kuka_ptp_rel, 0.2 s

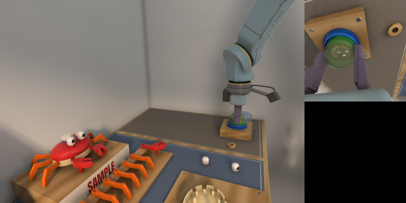R joints 27 21 -9 125 -5 41 -50, 385 -223 57, 0 0 -100, 0 100 0, 46. Torso joints 395. Camera 347 394 303, 45 -84 -29, -89 -46 -6

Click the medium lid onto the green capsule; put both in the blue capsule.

PTP_REL {A1 0.07, A2 0.50, A3 0.11, A4 0.25, A5 0.42, A6 -0.88, A7 0.11}
GRIP(35.9)
